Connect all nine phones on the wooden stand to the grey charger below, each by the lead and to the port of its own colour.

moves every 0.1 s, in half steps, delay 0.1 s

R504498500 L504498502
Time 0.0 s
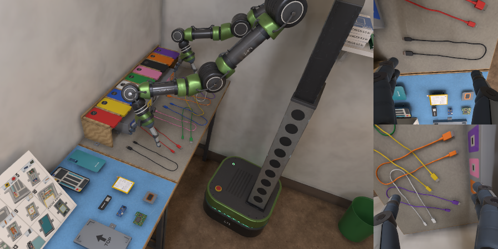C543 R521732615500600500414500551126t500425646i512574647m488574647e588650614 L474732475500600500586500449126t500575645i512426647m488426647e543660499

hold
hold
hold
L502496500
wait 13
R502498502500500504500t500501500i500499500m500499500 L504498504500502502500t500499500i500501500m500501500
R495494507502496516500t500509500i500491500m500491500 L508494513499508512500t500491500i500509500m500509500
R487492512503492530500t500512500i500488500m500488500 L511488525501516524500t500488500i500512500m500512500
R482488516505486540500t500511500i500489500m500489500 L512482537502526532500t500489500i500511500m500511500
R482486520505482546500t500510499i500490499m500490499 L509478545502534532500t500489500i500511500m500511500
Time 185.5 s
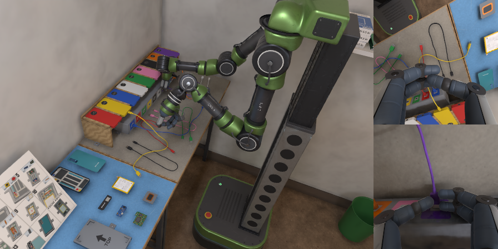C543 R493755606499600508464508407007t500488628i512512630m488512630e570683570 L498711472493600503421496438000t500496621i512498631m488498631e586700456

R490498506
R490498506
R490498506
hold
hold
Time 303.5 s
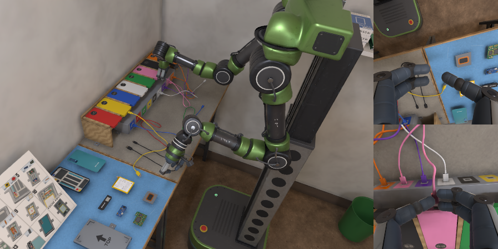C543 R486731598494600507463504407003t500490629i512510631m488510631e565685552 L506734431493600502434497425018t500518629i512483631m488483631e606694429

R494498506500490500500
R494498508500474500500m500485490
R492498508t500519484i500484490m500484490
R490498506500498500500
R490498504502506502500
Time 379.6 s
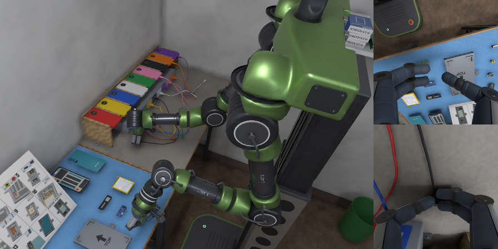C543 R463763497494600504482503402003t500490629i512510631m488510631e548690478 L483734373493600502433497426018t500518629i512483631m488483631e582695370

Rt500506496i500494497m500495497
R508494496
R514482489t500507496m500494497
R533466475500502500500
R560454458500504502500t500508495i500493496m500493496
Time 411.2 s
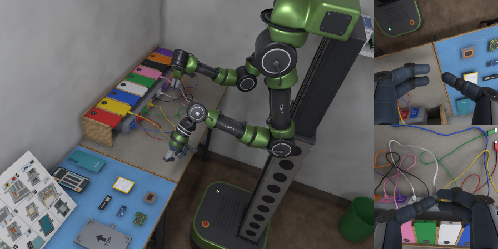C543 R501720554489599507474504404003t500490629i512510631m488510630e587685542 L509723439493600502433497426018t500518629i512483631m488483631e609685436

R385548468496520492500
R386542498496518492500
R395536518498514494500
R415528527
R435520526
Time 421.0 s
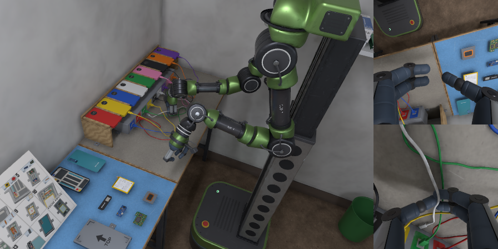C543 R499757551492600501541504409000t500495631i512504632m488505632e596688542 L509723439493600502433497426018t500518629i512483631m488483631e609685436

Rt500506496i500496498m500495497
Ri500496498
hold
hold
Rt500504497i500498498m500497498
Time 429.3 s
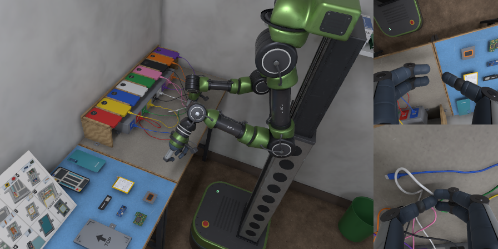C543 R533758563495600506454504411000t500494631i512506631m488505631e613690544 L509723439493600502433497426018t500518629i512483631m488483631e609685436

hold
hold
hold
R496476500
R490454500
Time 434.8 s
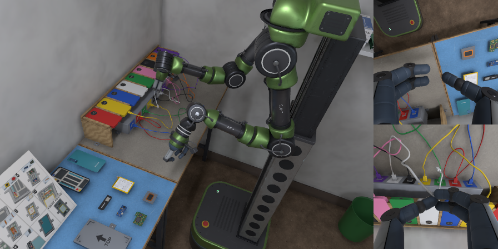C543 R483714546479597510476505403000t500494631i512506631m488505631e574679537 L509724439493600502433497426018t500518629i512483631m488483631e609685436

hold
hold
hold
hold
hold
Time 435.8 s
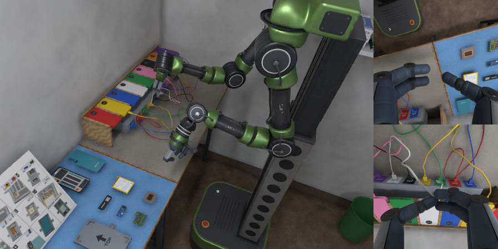C543 R483714546479597510476505403000t500494631i512506631m488505631e574679537 L509724439493600502433497426018t500518629i512483631m488483631e609685436

hold
hold
hold
hold
hold
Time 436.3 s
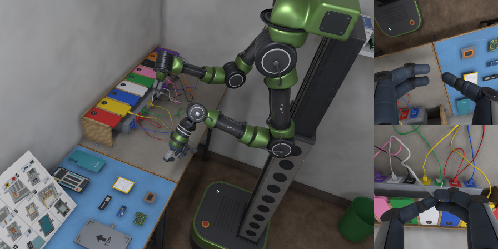C543 R483714546479597510476505403000t500494631i512506631m488505631e574679537 L509724439493600502433497426018t500518629i512483631m488483631e609685436

hold
R516490511
R531484521
R547478534
R555480540
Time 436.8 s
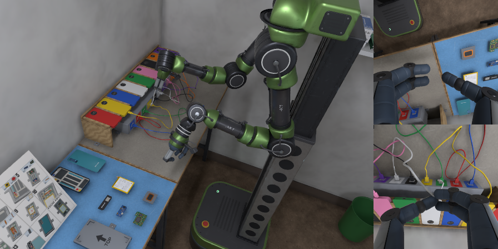C543 R486712548479597510476505403000t500494631i512506631m488505631e577681538 L509724439493600502433497426018t500518629i512483631m488483631e609685436

R558484542
R558490544
R556500546
R554510544
R553524540498502496500
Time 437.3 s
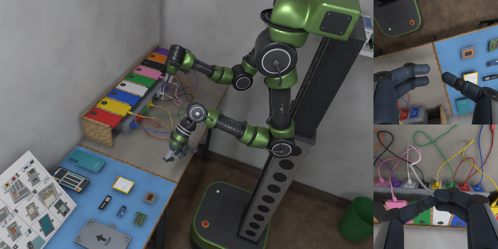C543 R497711558479597510476505403000t500494631i512506631m488505631e587685542 L509723439493600502433497426018t500518629i512483631m488483631e609685436

R549534534496504494500
R539540526496506494500
R527538517496508494500
R518526509
hold
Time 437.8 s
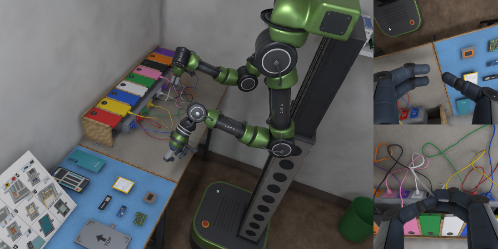C543 R505718563483598508473503404000t500494631i512506631m488505631e592687544 L509723439493600502433497426018t500518629i512483631m488483631e609685436

R504504502
hold
hold
hold
hold
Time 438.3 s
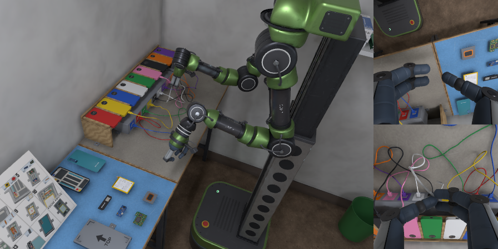C543 R505719563483598508472503404000t500494631i512506631m488505631e593687544 L509723439493600502433497426018t500518629i512483631m488483631e609685436

hold
hold
hold
hold
hold
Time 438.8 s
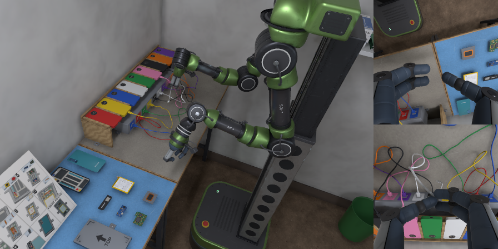C543 R505719563483598508472503404000t500494631i512506631m488505631e593687544 L509723439493600502433497426018t500518629i512483631m488483631e609685436

R508520496498502498500
R514540495498506494500
R524558489496508492500
R535564485496508490500
R547562480496506492500
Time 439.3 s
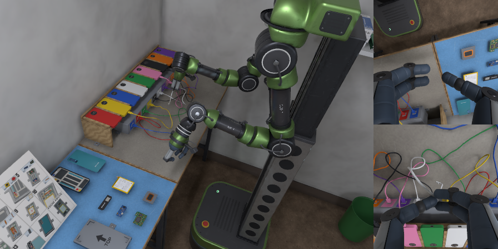C543 R508726561488599507469503405000t500494631i512506631m488505631e594687544 L509724439493600502433497426018t500518629i512483631m488483631e609685436

R557556476
R561550474498504498500
R563550474
R561552474498504498500
R557556476498504496500
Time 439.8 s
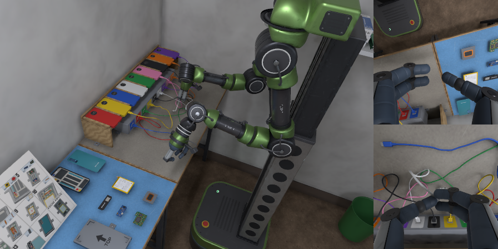C543 R521739556491599506466502406000t500494631i512506631m488505631e605689543 L509723439493600502433497426018t500518629i512483631m488483631e609685436

R553560476498504494500
R549564478500506494500
R543568482500508496500
R539570483500510496500
R531566487498512498500
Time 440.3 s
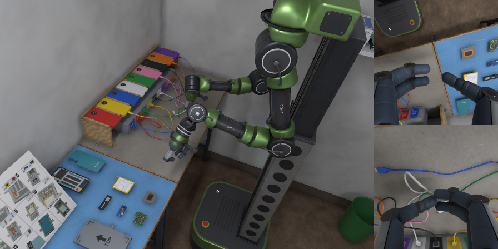C543 R529751552494600506462504407000t500494631i512506631m488505631e611690544 L509723439493600502433497426018t500518629i512483631m488483631e609685436

R522560491498512498500
R514540495
R508520498500504500500
hold
hold
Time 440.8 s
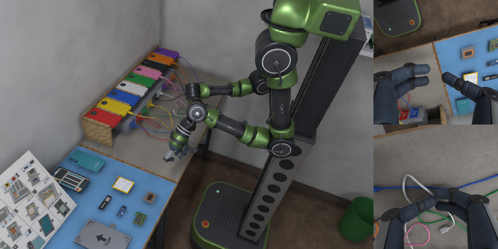C543 R532759551495600506457503410000t500494631i512506631m488505631e611690544 L509723439493600502433497426018t500518629i512483631m488483631e609685436

R502500500
hold
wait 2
Rt500504497i500497498m500498498
Rt500498498i500503499m500503499
Rt500492499i500508499m500508499
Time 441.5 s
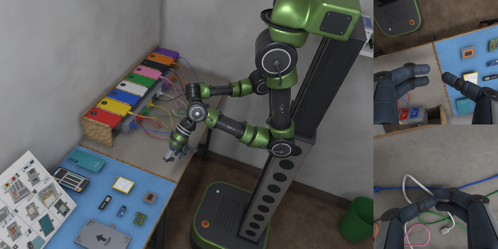C543 R532759551495600506457503410000t500494630i512506631m488506631e611690544 L509723439493600502433497426018t500518629i512483631m488483631e609685436

Rt500489500i500510500m500510500
Rt500490500i500510500m500510500
Rt500495500i500507500m500507500
Ri500505500m500505500
hold
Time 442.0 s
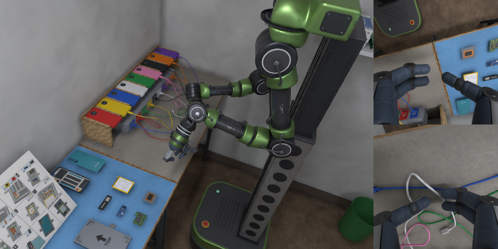C543 R532759551495600506457503410018t500483630i512518630m488518630e611690544 L509723439493600502433497426018t500518629i512483631m488483631e609685436

R500484500
R498460500500502500500
R482436505500504502500i500499500m500499500
R457422514500508506500m500498500
R427436523500516508500i500498500
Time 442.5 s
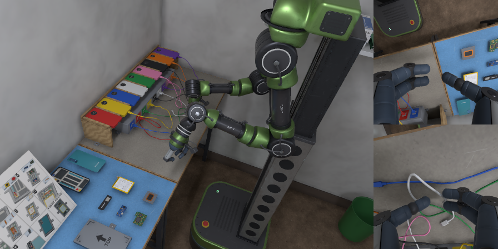C543 R529751552494600506456503410019t500483630i512518630m488518631e610690543 L509723439493600502433497426018t500518629i512483631m488483631e609685436

R403466528498526508500m500498500
R399498528498532508500i500498500m500498500
R409514525498530510500
R435518518500522510500
R466510511500512508500
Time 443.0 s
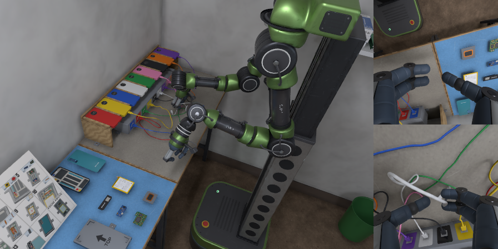C543 R510749557489599506440499420016t500483630i512516630m488516630e592687543 L509724439493600502433497426018t500518629i512483631m488483631e609685436

hold
hold
hold
hold
hold
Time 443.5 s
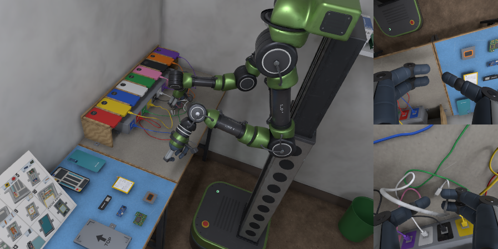C543 R508750557487599506438497422016t500483630i512516630m488516630e591686543 L509723439493600502433497426018t500518629i512483631m488483631e609685436

hold
R502500500
R502500500
hold
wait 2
R496500494t500497500i500503500m500503500
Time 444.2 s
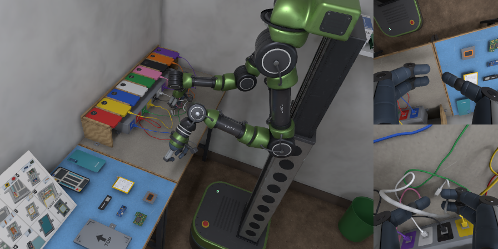C543 R508750557487599506438497421016t500483630i512516630m488516630e590686543 L509723439493600502433497426018t500518629i512483631m488483631e609685436

R492498490t500496500i500504500m500505500
R491496486500498502500t500494500i500506500m500506500
R489494486t500497500m500504500
R484490489t500496500i500505500m500505500
R480484499500498502500t500497500
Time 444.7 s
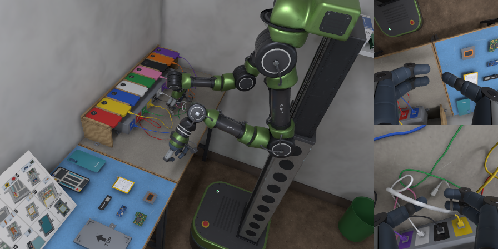C543 R506749555487599506439497421028t500477630i512522630m488522630e589686543 L509723439493600502433497426018t500518629i512483631m488483631e609685436

R476476511
R471470523500498504500m500501500
R469464529500498504500
R471462529500498504500
R481472521
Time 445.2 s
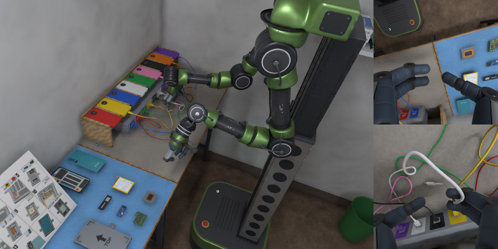C543 R500743559485599506440496420033t500475630i512524630m488525631e584684544 L509724439493600502433497426018t500518629i512483631m488483631e609685436

hold
hold
R502496500
hold
hold
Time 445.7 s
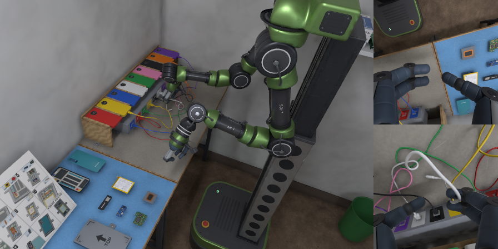C543 R498741560484599506440495420033t500475630i512524630m488525631e583684544 L509723439493600502433497426018t500518629i512483631m488483631e609685436

hold
R516502497500496496500t500497500i500503500m500503500
R532506491500494492500t500496500i500504500m500504500
R547510488502490488500t500493500i500507500m500507500
R551514488502490488500t500497500i500504500m500503500
R554516488502488488500t500493505i500508505m500507505
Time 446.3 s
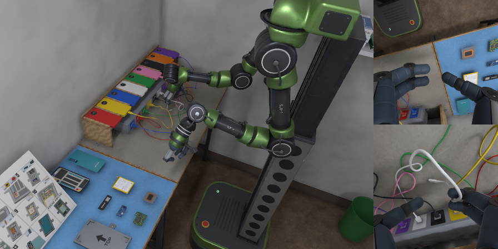C543 R503743559488599506443498418043t500469630i512529630m488529631e587685543 L509724439493600502433497426018t500518629i512483631m488483631e609685436

R552516490500488490500t500496502i500504502m500504502
R552518490500486492500t500492508i500508509m500507508
R550520490500486494500t500495505i500505505m500505505
R552522490500484496500t500494509i500504508m500504508
R552520490500484496500t500497505i500503505m500504505
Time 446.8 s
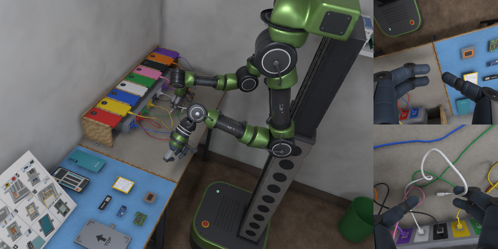C543 R514746557494600506451502413061t500461638i512539639m488538638e596688543 L509723439493600502433497426018t500518629i512483631m488483631e609685436

R550520492500484498500t500493507i500506507m500506507
R544518494500486498500i500506505m500506505
R530514495500490500500
R516506497m500502501
hold
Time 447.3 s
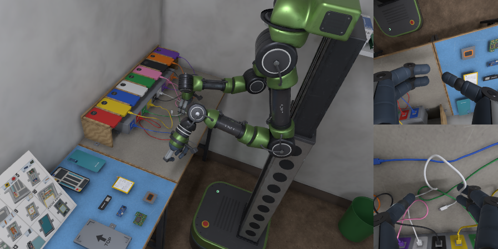C543 R522750555495600506460503409076t500453645i512547646m488546646e604689543 L509723439493600502433497426018t500518629i512483631m488483631e609685436

Rm500501500
hold
hold
R504500504t500495500i500505500m500507500
R506502508t500496500
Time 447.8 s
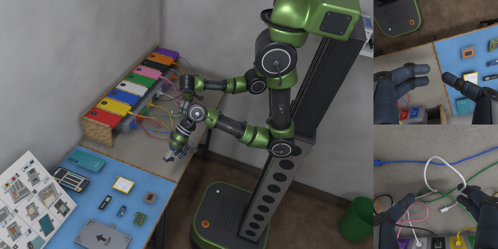C543 R523750555495600506460503408078t500452646i512547647m488547647e604689543 L509724439493600502433497426018t500518629i512483631m488483631e609685436

R508504512t500491500i500511500m500513500
R508506512t500496500i500507500m500509500
R508506512t500491500i500512499m500514499
R508506512t500494500
R508504512t500490500i500513499m500515498
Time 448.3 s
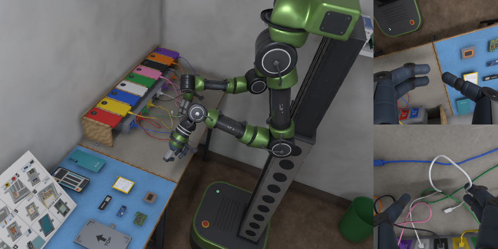C543 R524752558494600506460503408105t500441646i512563646m488563647e606690544 L509723439493600502433497426018t500518629i512483631m488483631e609685436

R508504512t500494499i500508499m500510498
R508504512t500490500i500511499m500513498
R506502512t500493500m500509498
R504490506i500504500
R500472496i500499501m500502500
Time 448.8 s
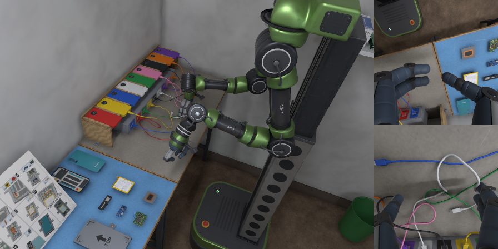C543 R525752560495600506460503408126t500430646i512578645m488577644e607690544 L509723439493600502433497426018t500518629i512483631m488483631e609685436

R494452488i500496502m500499501
R493444484502498502500i500495502m500497501
R492454488i500494502m500496501
R498474492i500494501m500496501
Rm500496501
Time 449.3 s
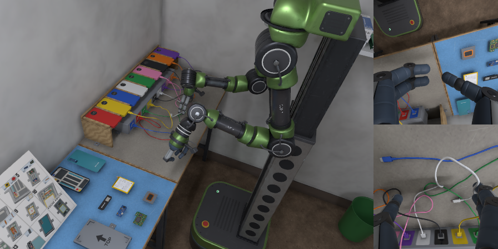C543 R523744558494600506461503408126t500429646i512572647m488573646e606690544 L509724439493600502433497426018t500518629i512483631m488483631e609685436

Rm500496501
hold
hold
hold
R507512514
R515526527
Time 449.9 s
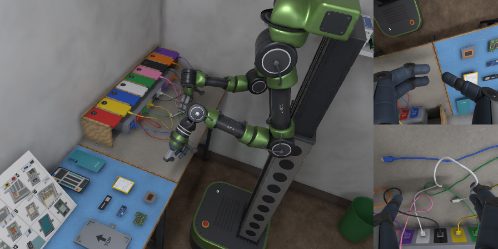C543 R523743558494600506461503408123t500429646i512570647m488570647e606690544 L509723439493600502433497426018t500518629i512483631m488483631e609685436

R523536539
R524540541
R526544541498502498500
R527546537
R523546533
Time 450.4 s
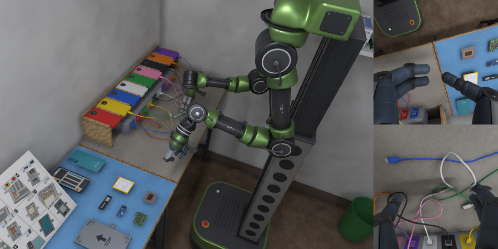C543 R527751565494600506461503408123t500429646i512570647m488570647e610690545 L509723439493600502433497426018t500518629i512483631m488483631e609685436

R517544525
R511530516
hold
hold
hold
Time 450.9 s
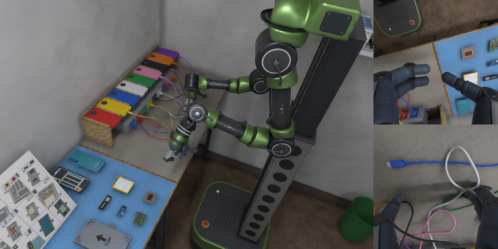C543 R530758569495600505460503408123t500429646i512570647m488570647e611690545 L509723439493600502433497426018t500518629i512483631m488483631e609685436

hold
hold
R506496496500516500500t500496500i500504500m500504500
R510494494500532500500
R512492492500542500500
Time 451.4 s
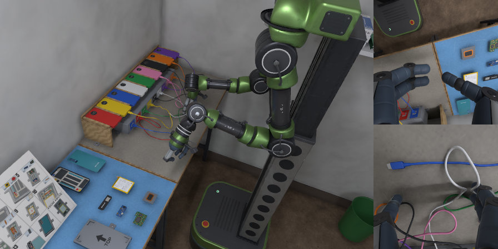C543 R530758569495600506454503411126t500426646i512573646m488573647e610690545 L509723439493600502433497426018t500518629i512483631m488483631e609685436

R512492492500546500500t500499500
R510494490500546500500
R510498488500546500500
R510502488500542506500
R506502490500534510500
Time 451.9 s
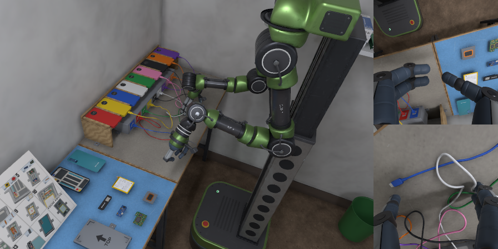C543 R532757567496600507428502431126t500425646i512574647m488574647e607690545 L509723439493600502433497426018t500518629i512483631m488483631e609685436

R504496492500520512500
R500486490500508512500
R498470492500498512500
R496458494501492514500
R498464496
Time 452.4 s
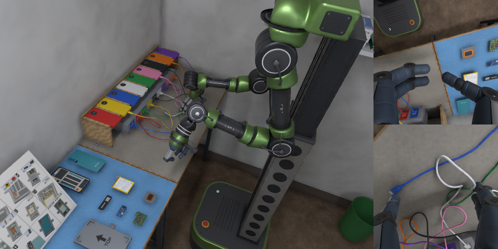C543 R532753565487599508424495435126t500425646i512574647m488574647e611690545 L509723439493600502433497426018t500518629i512483631m488483631e609685436

hold
hold
hold
hold
hold
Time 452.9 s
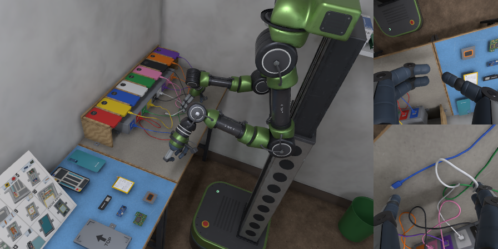C543 R532751565486599508425494434126t500425646i512574647m488574647e612690545 L509723439493600502433497426018t500518629i512483631m488483631e609685436

hold
hold
Rt500495498i500505498m500505498
Rt500486492i500514492m500514492
Rt500478485i500523486m500523486
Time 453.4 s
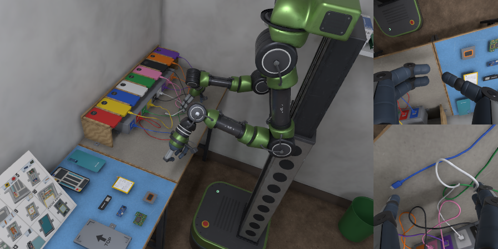C543 R532751565486599508425494434126t500420643i512578644m488579645e612690545 L509723439493600502433497426018t500518629i512483631m488483631e609685436

Rt500477483i500523484m500523484
Ri500517488m500517488
hold
hold
Rm500501499
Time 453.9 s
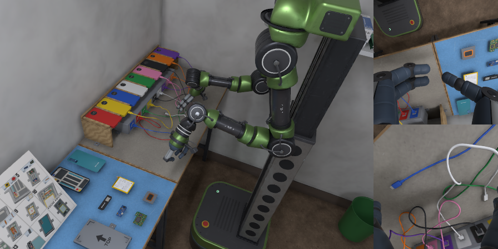C543 R532751565486599508425494434126t500399628i512602629m488602629e612690545 L509723439493600502433497426018t500518629i512483631m488483631e609685436

hold
hold
hold
hold
hold
